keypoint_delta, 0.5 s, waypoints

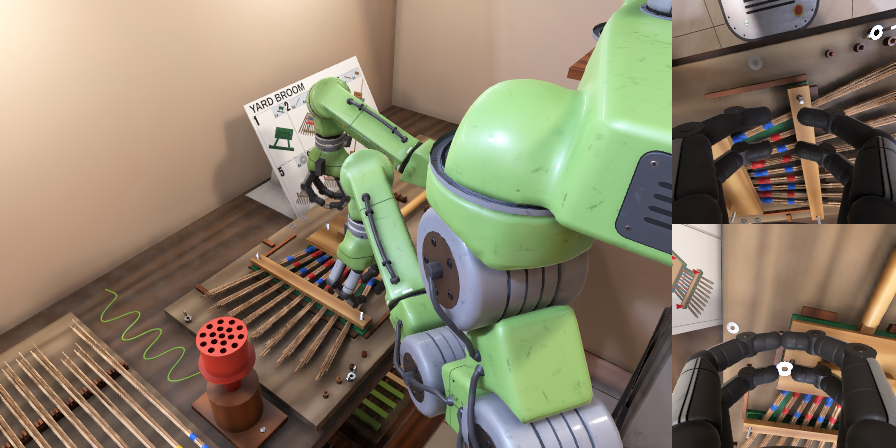R -24 660 957, -1 100 1, 89 1 -45, 0, tips 18 -8 130, 18 5 130, -18 14 130, -18 -13 131. L 38 660 669, -1 100 1, -79 0 -61, 21, tips 18 19 131, 18 -19 131, -18 -19 131, -18 19 131. Base. Camera 748, -1 60 80, 100 2 0

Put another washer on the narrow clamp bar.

R494501473499499493503499504t500502500i500498499m500497499r500503499 L531504485498500497509499498t500500500i500500500m500500500r500500500 B500500500
